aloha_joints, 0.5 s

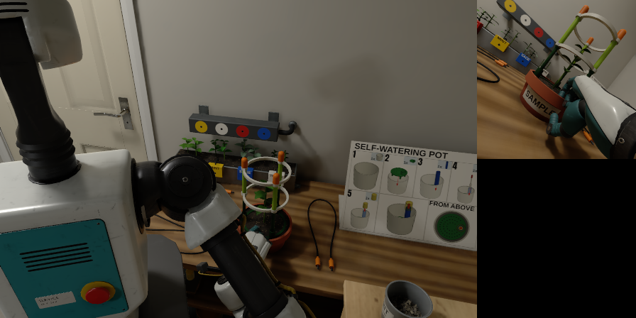R joints -52 27 109 -92 -50 129, 235 -386 50, 57 -42 -71, 57 -42 70, 19, tips 16 22 106, 17 69 106, 6 44 74, -10 40 66, -21 39 60. Torso joints 377. Base. Camera -452 -170 823, 82 -19 -54, -23 -97 0
[-0.901, 0.466, 1.907, -1.598, -0.878, 2.255, 0.20, 0.016, 0.022, 0.106, 0.017, 0.069, 0.106, 0.006, 0.044, 0.074, -0.010, 0.040, 0.066, -0.021, 0.039, 0.060, 0.377, 0.000, 0.000, 0.000]

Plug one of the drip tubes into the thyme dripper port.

[-0.942, 0.479, 1.984, -1.554, -0.923, 2.184, 0.15, 0.017, 0.027, 0.106, 0.017, 0.068, 0.107, 0.006, 0.044, 0.075, -0.010, 0.040, 0.066, -0.022, 0.039, 0.060, 0.377, 0.000, 0.000, 0.000]
